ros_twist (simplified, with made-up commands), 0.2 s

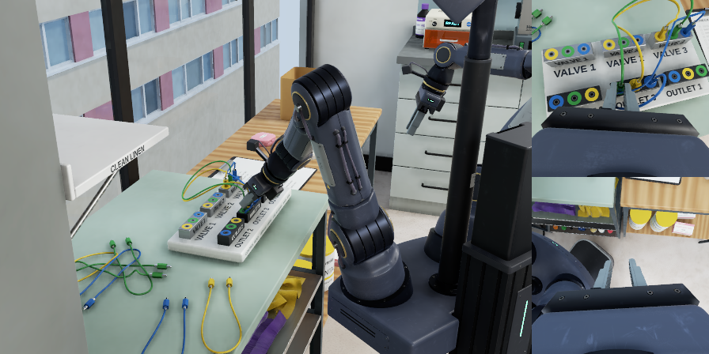R 331 -239 212, 26 26 -93, 71 -71 0, 30. L 425 255 87, 61 20 -76, 32 -95 0, 12. Base. Camera -785 1046 788, 75 -53 -40, -58 -82 -1

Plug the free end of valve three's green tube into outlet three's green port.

right_twist: {linear: {x: 0.000, y: 0.000, z: 0.000}, angular: {x: 0.00, y: 0.00, z: 0.00}}
right_gripper: {position: 0.030}
left_twist: {linear: {x: 0.000, y: 0.000, z: -0.023}, angular: {x: -0.01, y: 0.07, z: 0.00}}
left_gripper: {position: 0.000}
cmd_vel: {linear: {x: 0.000, y: 0.000}, angular: {z: 0.00}}
